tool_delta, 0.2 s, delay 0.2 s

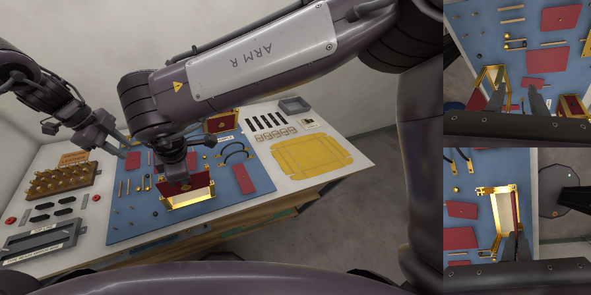R -108 395 212, -1 100 0, 30 0 -95, 3. L -301 374 304, 34 94 3, -9 0 100, 39. Base. Head 0 50. Camera 588, 0 77 64, 100 0 0

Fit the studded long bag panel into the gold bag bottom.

R500500512500500500497 L500500500 B500500500
